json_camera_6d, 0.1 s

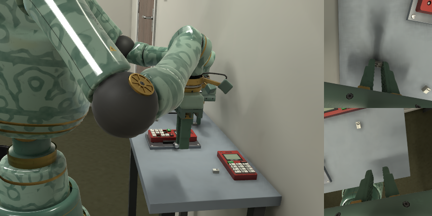R 46 74 803, -5 95 31, 19 31 -93, 20. L 108 41 1177, -6 95 31, -99 -2 -14, 14. Base. Camera 1196, 6 -95 -31
{"right": {"position": [0.046, 0.074, 0.803], "rotation": [0.980, -0.010, 0.198, 0.191, 0.312, -0.931], "gripper": 0.020}, "left": {"position": [0.108, 0.041, 1.177], "rotation": [0.123, 0.317, -0.940, -0.991, -0.017, -0.135], "gripper": 0.014}, "base": [0.000, 0.000, 0.000]}

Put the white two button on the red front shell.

{"right": {"position": [0.046, 0.074, 0.803], "rotation": [0.980, -0.010, 0.198, 0.191, 0.312, -0.931], "gripper": 0.020}, "left": {"position": [0.108, 0.040, 1.177], "rotation": [0.123, 0.317, -0.941, -0.991, -0.016, -0.135], "gripper": 0.010}, "base": [0.000, 0.000, 0.000]}
